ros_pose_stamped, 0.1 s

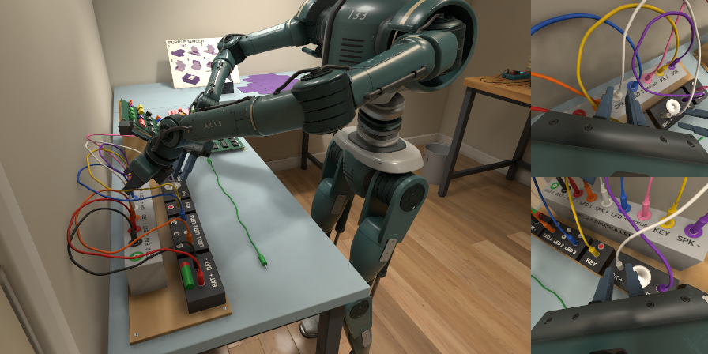R 536 -100 909, 53 44 -72, 65 -76 1, 22. L 652 24 966, 52 -44 -73, -65 -76 0, 22. Base. Camera 609 776 1365, -31 -82 -48, -94 35 0
right_pose: {position: {x: 0.5363, y: -0.1001, z: 0.9087}, orientation: {x: -0.869, y: -0.325, z: -0.352, w: 0.124}}
right_gripper: {position: 0.0218}
left_pose: {position: {x: 0.6523, y: 0.0240, z: 0.9659}, orientation: {x: 0.873, y: -0.320, z: 0.346, w: 0.126}}
left_gripper: {position: 0.0218}
base: {forward: 0.0000, left: 0.0000, turn_left: 0.000}

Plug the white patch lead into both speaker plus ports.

right_pose: {position: {x: 0.5247, y: -0.1149, z: 0.9357}, orientation: {x: -0.874, y: -0.364, z: -0.307, w: 0.093}}
left_pose: {position: {x: 0.6499, y: 0.0269, z: 1.0154}, orientation: {x: 0.878, y: -0.361, z: 0.300, w: 0.094}}
base: {forward: 0.0001, left: 0.0000, turn_left: 0.000}
